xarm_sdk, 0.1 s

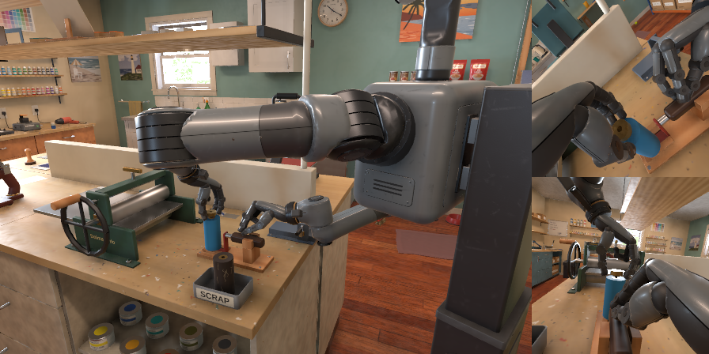R 457 155 103, 39 62 -68, 86 1 51, 0, tips 16 40 123, 24 49 124, 6 50 124, -13 41 62. L 559 200 138, -1 2 -100, -30 96 2, 39, tips 17 -19 123, 26 -75 125, 6 -74 124, -13 -40 64. Base. Camera -234 692 529, 71 -64 -29, -67 -74 -1
right.set_servo_cartesian([457.3, 155.5, 103.5, 143.2, -32.3, 112.1])
right.set_gripper_position(0)
right.move_thumb(15.9, 40.3, 123.2)
right.move_index(23.7, 49.2, 124.4)
right.move_middle(5.6, 50.3, 124.4)
right.move_ring(-13.3, 41.5, 61.7)
left.set_servo_cartesian([559.1, 200.2, 137.8, 179.0, -0.3, -162.8])
left.set_gripper_position(342)
left.move_thumb(17.2, -18.9, 123.5)
left.move_index(26.0, -74.5, 124.6)
left.move_middle(5.6, -73.7, 124.0)
left.move_ring(-13.1, -39.9, 64.1)
base.move(0.0, 0.0, 0.0)

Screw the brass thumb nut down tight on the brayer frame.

right.set_servo_cartesian([458.7, 155.5, 92.1, 144.5, -32.3, 111.4])
right.move_thumb(17.3, 46.9, 121.3)
right.move_index(23.8, 46.8, 123.0)
right.move_middle(5.6, 45.6, 123.0)
right.move_ring(-13.3, 41.5, 61.8)
left.set_servo_cartesian([560.5, 199.9, 136.5, 179.5, -0.2, -143.1])
left.set_gripper_position(346)
left.move_thumb(17.3, -18.6, 123.5)
left.move_index(25.7, -74.9, 124.5)
left.move_middle(5.6, -73.8, 124.0)
left.move_ring(-13.2, -40.5, 66.0)
